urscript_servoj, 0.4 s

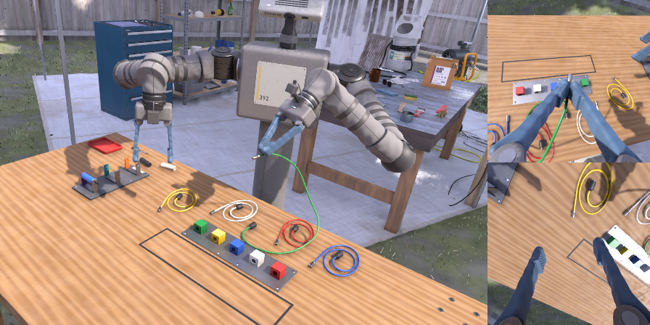R joints 82 50 -69 100 131 -129 70, 548 -281 206, 6 0 -100, -42 91 -3, 84. L joints 60 33 -43 129 90 -109 -111, 527 47 287, 57 -47 -68, -63 -78 0, 0. Camera 1476 206 712, -88 -20 -44, -26 96 9
servoj([1.4228, 0.8700, -1.2026, 1.7508, 2.2802, -2.2554, 1.2262]) # right
rq_move(82) # right
servoj([1.0436, 0.5817, -0.7582, 2.2509, 1.5692, -1.8970, -1.9325]) # left
rq_move(254) # left

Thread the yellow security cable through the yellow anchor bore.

servoj([1.0858, 0.9581, -0.9208, 2.0257, 2.0453, -2.2108, 0.3456]) # right
rq_move(164) # right
servoj([1.3807, 0.5632, -0.7591, 2.1119, 1.8513, -2.0208, -1.7915]) # left
rq_move(255) # left
